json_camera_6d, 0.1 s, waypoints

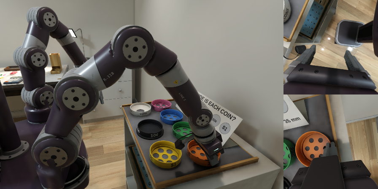R 253 233 592, 39 80 46, 27 38 -89, 4. L -269 55 918, 21 97 14, -82 26 -51, 94. Camera 486, 1 -92 -40
{"right": {"position": [0.253, 0.233, 0.592], "rotation": [0.881, -0.469, 0.064, 0.267, 0.380, -0.886], "gripper": 0.004}, "left": {"position": [-0.269, 0.055, 0.918], "rotation": [0.528, 0.007, -0.849, -0.822, 0.257, -0.508], "gripper": 0.094}}

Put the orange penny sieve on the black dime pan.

{"right": {"position": [0.253, 0.215, 0.585], "rotation": [0.881, -0.469, 0.059, 0.262, 0.382, -0.886], "gripper": 0.000}, "left": {"position": [-0.269, 0.055, 0.918], "rotation": [0.527, 0.007, -0.850, -0.822, 0.258, -0.508], "gripper": 0.094}}
